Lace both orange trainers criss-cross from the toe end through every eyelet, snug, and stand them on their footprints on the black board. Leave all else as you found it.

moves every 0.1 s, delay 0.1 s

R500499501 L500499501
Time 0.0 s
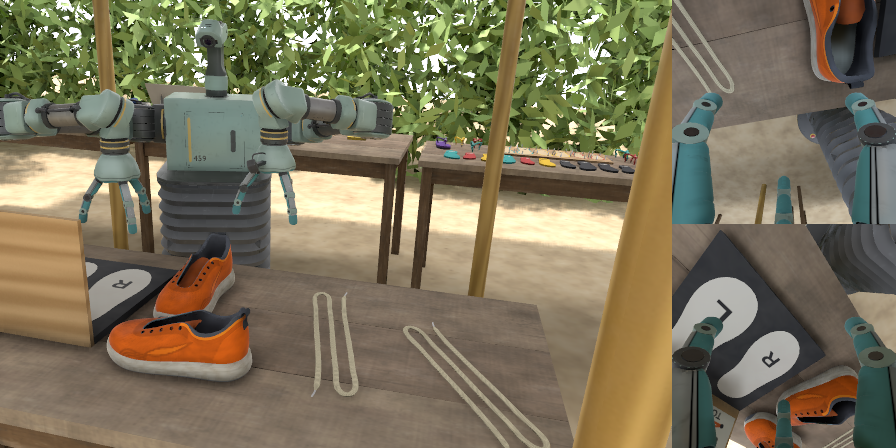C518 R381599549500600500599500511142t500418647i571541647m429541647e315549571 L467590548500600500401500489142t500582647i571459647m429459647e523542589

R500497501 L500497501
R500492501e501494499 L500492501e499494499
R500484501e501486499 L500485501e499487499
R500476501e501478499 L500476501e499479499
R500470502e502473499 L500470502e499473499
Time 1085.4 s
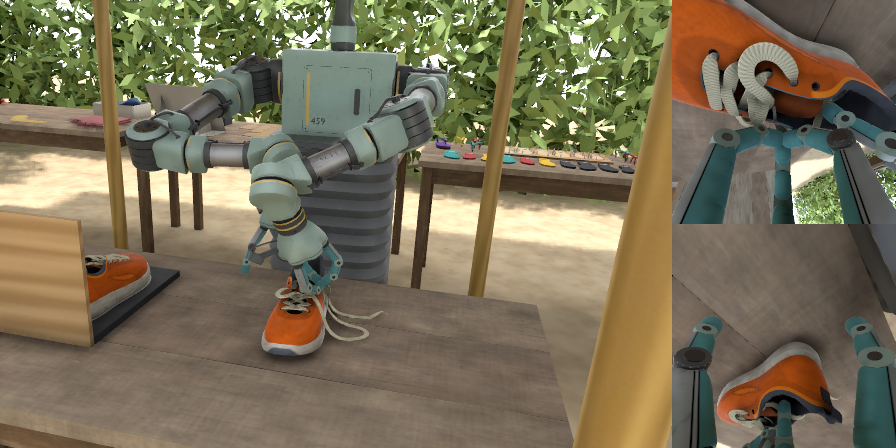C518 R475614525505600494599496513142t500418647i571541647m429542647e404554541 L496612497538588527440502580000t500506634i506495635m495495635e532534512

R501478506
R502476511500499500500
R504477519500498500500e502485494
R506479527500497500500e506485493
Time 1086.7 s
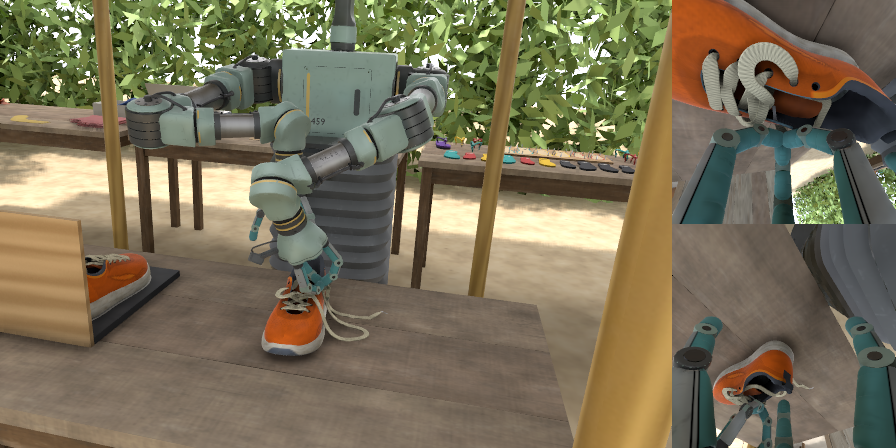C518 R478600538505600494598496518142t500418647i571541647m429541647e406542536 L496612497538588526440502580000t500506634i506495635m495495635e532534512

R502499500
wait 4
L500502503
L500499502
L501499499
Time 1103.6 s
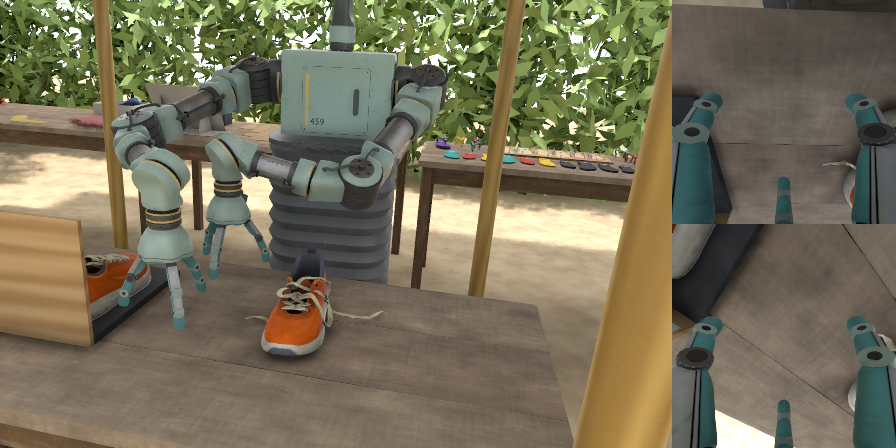C518 R426616481500600500600500497142t500418647i572541647m429541647e397550544 L444616535500600498595501531142t500582646i571459647m428458646e514568531

hold
R505489502 L504489498t500492500i493504500m508505500
R511473504 L509473494t500488500i489506500m511506500
R514466505 L520458489500506500500t500489500i490505500m510506500e515472477
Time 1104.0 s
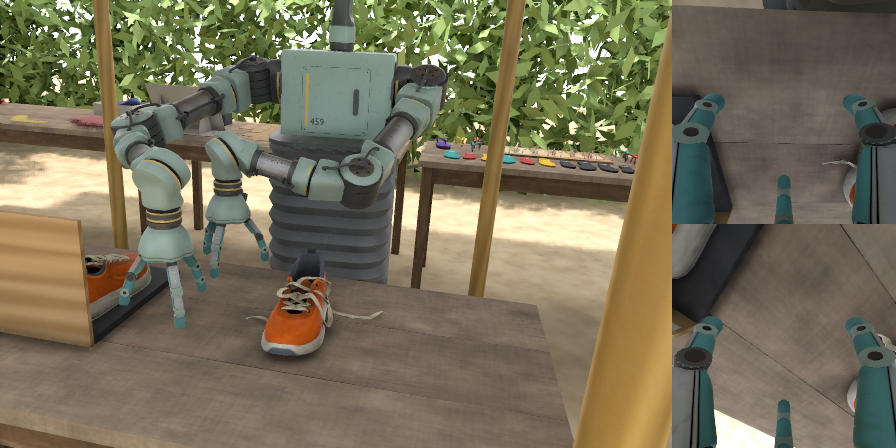C518 R427615481500600501600500497142t500418647i571541647m429541647e397550544 L445615534500600498595500531137t500577647i567462647m434462647e514567531

R512473505 L532449488500517500500t500492500i491505500m510506500e525469472
R509487505 L543450488500527500500t500494500i491506500m510506500e534470471
R506496505500499500500 L548453489500532500500t500495500i491506500m510506500e539472473
R506498505 L551459489500533499500t500495500i491505500m510506500e543475476
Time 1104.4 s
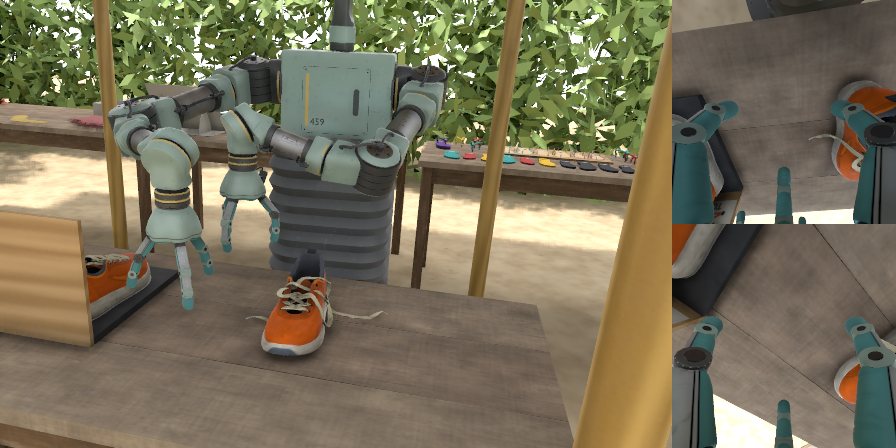C518 R430607482500600501600500497142t500418647i571541647m429541647e396545543 L455599530499600498599501512110t500565647i554469647m447469647e521557522

R506499506499498499500 L552466488501532499500t500493500i490505500m510506500
R507498507 L553474488501531499500t500492500i490505500m510506500e549482483
R508498508499497499500 L554482487501529499500t500491500i490506499m510506497e550487487
R509498508 L554491488500528499500t500491500i490506495m510506493e553489490
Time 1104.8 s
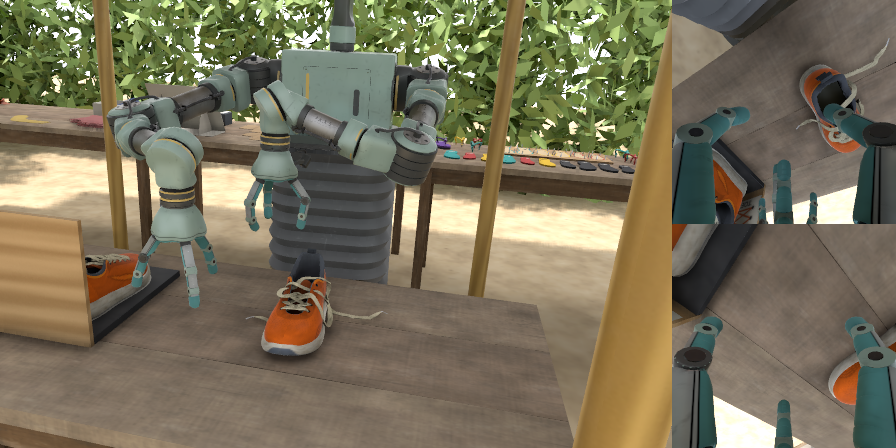C518 R432607483500600500600500499142t500418647i571541647m429541647e395546544 L472588525499600499597501475087t500557647i543475647m459476647e536549514

R509498509500497499500 L553500488500527499500t500492500i490506490m511506488e551501496
R510498509500497499500 L550507489500526499500t500492500i489507487m510506489
R510497510499497499500 L546513490500525499500t500489493i490506491m510505493e546517505
R511498511499497499500 L542518491500524499500t500488490i490505495m509505497e542520508
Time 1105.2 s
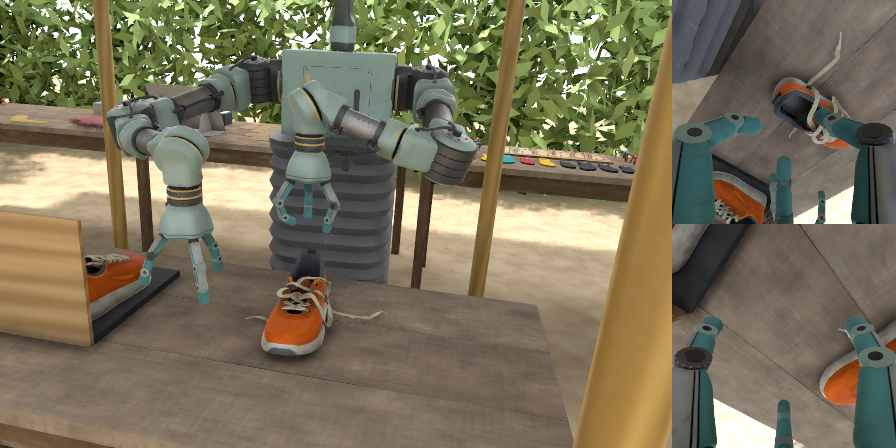C518 R435607486502600499600499503142t500418647i571541647m429541647e394546545 L489588520499600499584500446058t500546647i529484635m472484634e554548511

R512498511499497499500 L538521492500522499500t500488488i491505499m509505499e538523511
R512498511499497499500 L534522493500521500500t500489492i489506500m510506500e535522512
R513498512499497499500 L531523493500520500500t500491496i494504500m504503500
R513498512499496499500 L528524494500519500500t500493498i495503499m505503499
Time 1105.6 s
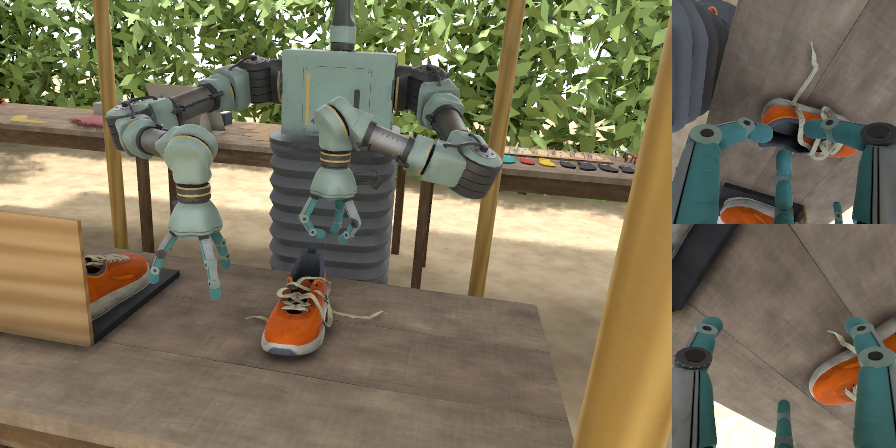C518 R439607489503600498600497506142t500418647i571541647m429541647e393546545 L502596517500600499567500426030t500530634i517490633m483490633e568555514

R514498513499496499500 L526524495500518499500t500495499i497502499
R514497513499496499500 L524523495500517499500t500495500m503501500
R514498514499496499500 L522522496500516499500t500493500e519522516
R514498514499496499500 L519521496500515500500e517520516
